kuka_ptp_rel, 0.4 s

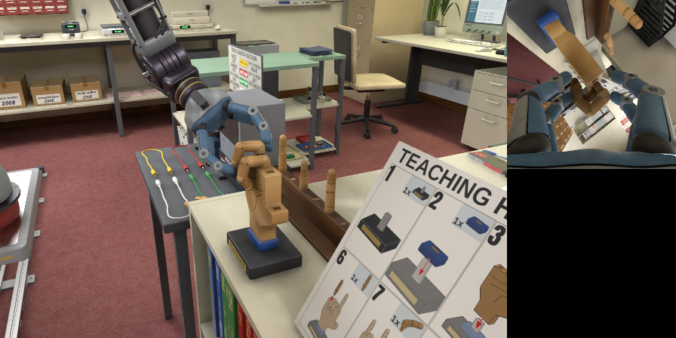R joints -4 23 135 83 -54 -73, 765 -172 190, 36 -78 -51, 82 0 58, 56, tips 18 -36 146, 18 36 147, -18 37 146, -18 -37 147. Torso joints 375. Camera 529 -791 460, 34 85 -41, 93 -37 -1

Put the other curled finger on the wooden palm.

PTP_REL {A1 0.01, A2 1.94, A3 0.15, A4 -1.51, A5 -0.28, A6 2.56}
GRIP(56.1)
SET_middle({middle_x 0.0, middle_y -1.1, middle_z 0.6})
SET_ring({ring_x 0.0, ring_y 0.9, ring_z -1.0})
